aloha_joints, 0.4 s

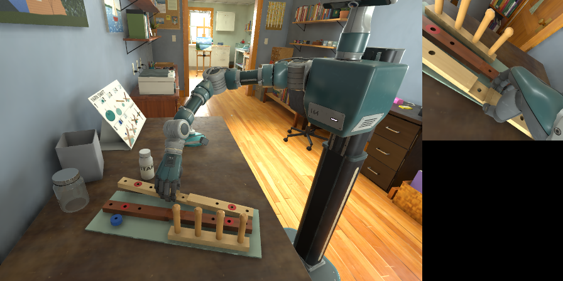R joints 79 44 -104 86 100 -33 -26, 587 -104 821, 0 1 -100, 53 85 1, 30, tips 17 27 124, 20 72 125, 4 71 125, -13 70 121, -28 69 110. Torso joints 688. Base. Camera 712 452 1318, -37 -81 -46, -91 40 3
[1.386, 0.775, -1.808, 1.493, 1.751, -0.581, -0.451, 0.31, 0.017, 0.027, 0.124, 0.020, 0.072, 0.125, 0.004, 0.071, 0.125, -0.013, 0.070, 0.121, -0.028, 0.069, 0.110, 0.688, 0.000, 0.000, 0.000]

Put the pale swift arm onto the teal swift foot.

[1.558, 0.870, -1.823, 1.639, 1.725, -0.672, -0.285, 0.16, 0.017, 0.061, 0.110, 0.020, 0.057, 0.121, 0.004, 0.058, 0.121, -0.013, 0.065, 0.120, -0.028, 0.069, 0.110, 0.687, 0.000, 0.000, 0.000]
